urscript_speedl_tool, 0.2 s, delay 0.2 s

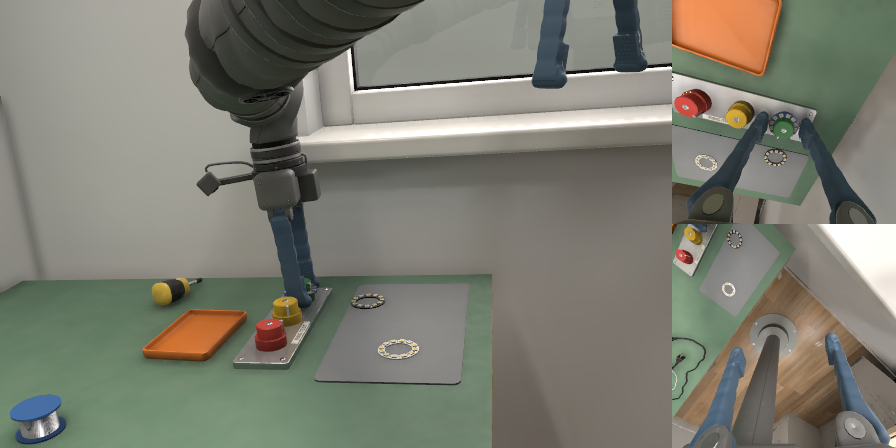R 250 59 701, 0 100 0, 79 0 61, 124. L -75 318 849, 7 100 -3, 12 3 99, 49. Camera 344, -3 27 96, 100 9 0

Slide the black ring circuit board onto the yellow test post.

speedl(in_tool([-0.059, 0.010, -0.034, 0.00, 0.00, 0.00]), a=5) # right
rq_move(0) # right
speedl(in_tool([-0.099, -0.007, -0.085, -0.04, 0.44, 0.08]), a=5) # left
rq_move(154) # left
